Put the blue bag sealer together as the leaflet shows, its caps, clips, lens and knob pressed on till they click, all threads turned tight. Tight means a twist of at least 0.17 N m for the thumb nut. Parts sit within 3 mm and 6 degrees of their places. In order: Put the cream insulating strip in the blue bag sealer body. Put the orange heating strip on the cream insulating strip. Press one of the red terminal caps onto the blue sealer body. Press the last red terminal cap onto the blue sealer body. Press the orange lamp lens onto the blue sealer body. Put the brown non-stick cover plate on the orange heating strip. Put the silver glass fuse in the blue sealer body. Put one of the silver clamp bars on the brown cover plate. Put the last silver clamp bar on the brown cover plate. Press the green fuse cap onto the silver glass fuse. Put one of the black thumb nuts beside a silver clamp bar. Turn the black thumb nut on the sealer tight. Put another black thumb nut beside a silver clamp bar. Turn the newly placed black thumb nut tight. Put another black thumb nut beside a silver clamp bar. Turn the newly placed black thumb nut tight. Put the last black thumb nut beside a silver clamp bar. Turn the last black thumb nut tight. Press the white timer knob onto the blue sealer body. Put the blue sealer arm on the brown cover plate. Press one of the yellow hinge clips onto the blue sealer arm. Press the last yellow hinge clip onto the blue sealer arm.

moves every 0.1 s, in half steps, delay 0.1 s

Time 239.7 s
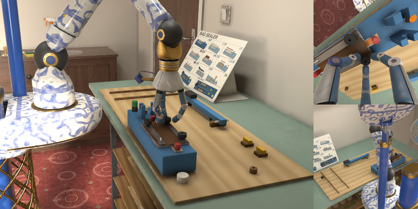C518 R510589491500600500551500586030t500477646i520512647m480512646e459483538

R500500498500386500500t500504500i496497500m504498500e488490475
R500500500500386500500
R500500500500410500500t500504500i495497500m504498500
R500500500500454500500t500504500i495498500m504497500
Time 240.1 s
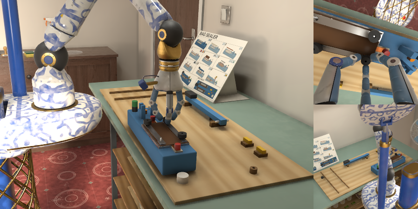C518 R510589491500600500473500596024t500480646i517510647m483510647e456481533

Rt500499500i497499500m504497500
Rt500502499i495497498m504498498
R500500500500500500500t500509496i488493493m511494494
Rt500515493i481489488m517491489
R500500500500524500500t500516492i479488487m519490488
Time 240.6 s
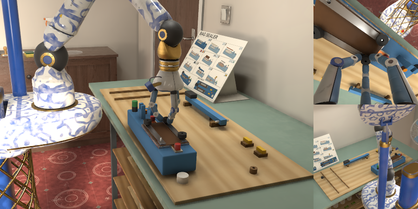C518 R510589491500600500462500592019t500482646i515508647m485508646e456481532

R500498500500570500500
R498498500500602500500t500514493e513508524
R498498500500614500500
R500498500500614500500
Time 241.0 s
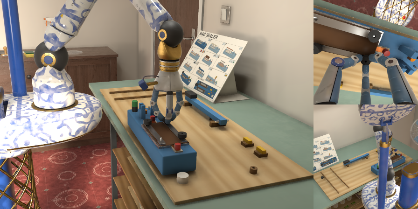C518 R510589491500600500512500599018t500482646i515508646m485508646e458483536

R500498500500616500500e517514532
R498498500498616500500
R500498500498614500500
R500498500500614500500
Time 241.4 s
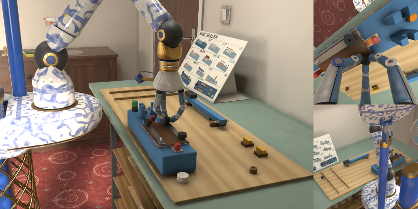C518 R510589491500600500582500558018t500482646i515508646m485508646e462486543

R500498500500616500500e521522535
R500498502500614500500
R500498502498614500500
R500498500498616500500e523528537
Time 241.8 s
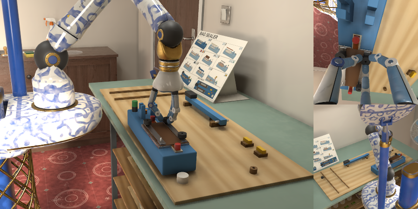C518 R510589491500600500598500479018t500482646i515508646m485508646e466490549

R500498500500616500500
R500498500500614500500e523534535
R500498500500614500500i481488488m519492490
R500498502498614500500
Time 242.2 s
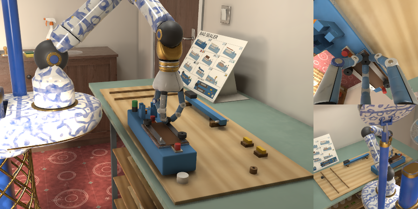C518 R509589491500600500551500414018t500482646i515508646m485508646e471497556

R500498500498614500500e522538529
R500498500500614500500
R500498500500616500500e522542525
R500498500500616500500i479492488m517487489
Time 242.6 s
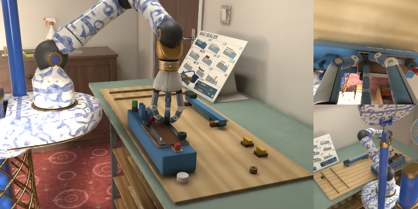C518 R510589491500600500471500404018t500483645i516505646m487511646e475505562

R500498500498614500500
R500498500498614500500i477495488m515484489e519540518
R500498500500616500500
R500498500500616500500t500508496i482500492m508486493e518540514
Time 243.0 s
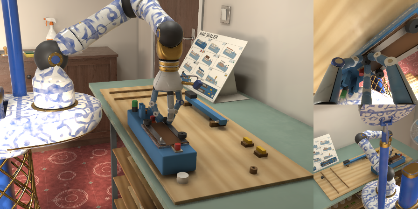C518 R510590491500600500410500456017t500484645i517504646m488512646e479513566

R500498500500614500500i481501492
R500498500500590500500t500509496i479501491m509483492
R498498500500546500500t501511495i476501489m510480490
Rt501513494i474501487m512478488
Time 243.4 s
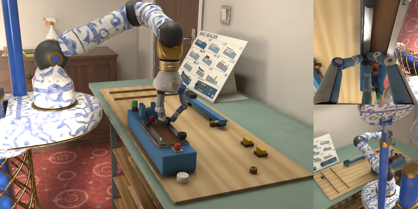C518 R510590491500600500403500524018t500484645i517503646m489514646e481519567

Ri474502487m511477488
R500498502500502500500i473503487m511476488
Rt501513494i473504488m510476488
hold
